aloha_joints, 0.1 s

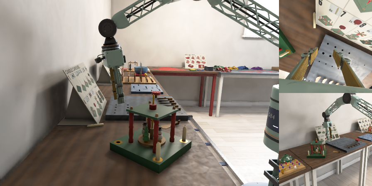R joints -1 58 63 -3 67 -15, 983 0 119, -14 -5 -99, 30 -95 1, 72. Torso joints 149. Camera 917 1035 381, -4 -97 -22, -100 3 3
[-0.018, 1.019, 1.098, -0.055, 1.171, -0.265, 0.41, 0.149]

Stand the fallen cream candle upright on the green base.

[-0.053, 1.027, 1.088, -0.023, 1.091, -0.273, 0.41, 0.149]
